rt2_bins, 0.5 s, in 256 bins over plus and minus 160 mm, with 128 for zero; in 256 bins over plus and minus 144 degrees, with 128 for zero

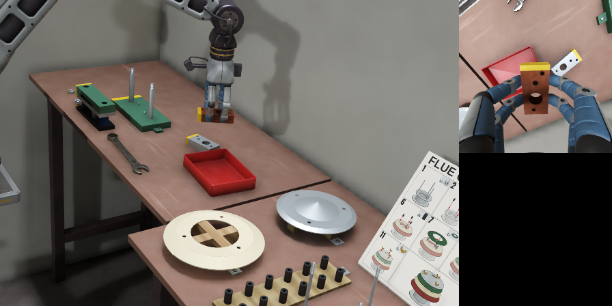R 872 -226 1013, 0 1 -100, 47 88 1, 36, tips 18 -26 146, 18 26 146, -18 26 146, -18 -26 146. Camera 25 -1435 1650, 54 71 -45, 83 -55 10

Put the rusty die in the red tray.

0 122 76 82 128 128 148 212 128 128 128 128 128 128 128 128 128 128 128 128
